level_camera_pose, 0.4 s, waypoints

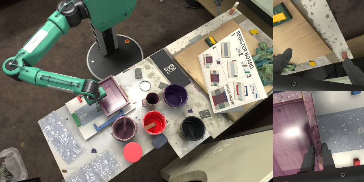R -217 977 318, 1 100 2, -84 1 -55, 15. L 549 847 946, 42 91 -5, 12 -1 99, 110. Base. Camera 1056, 1 93 37, 100 -1 0
R446744329501600502416501445015 L637712487542591495512499599110 B500500500

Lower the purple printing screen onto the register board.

R431747318501600501417502444000
